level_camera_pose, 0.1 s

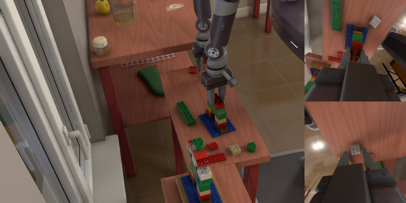R 119 949 1285, 0 100 0, -99 0 -10, 45. L 130 874 985, 0 100 0, 95 0 32, 30. Base. Camera 1759, -8 65 75, 99 12 0
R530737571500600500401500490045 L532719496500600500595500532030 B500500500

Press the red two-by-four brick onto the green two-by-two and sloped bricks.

L532721496500600500595500532000
